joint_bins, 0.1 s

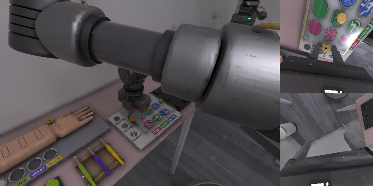R joints 121 36 -117 109 -75 21 159, 506 -279 229, 0 0 -100, 0 100 0, 110. L joints 98 45 -121 122 -65 -8 -79, 420 309 41, -1 0 -100, -89 -46 1, 37. Torso joints 720. Base. Camera 20 497 521, 69 -37 -63, -45 -89 2

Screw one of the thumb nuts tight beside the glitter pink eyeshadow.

128 128 128 128 128 128 128 255 126 129 131 127 125 128 173 86 128 128 128 128
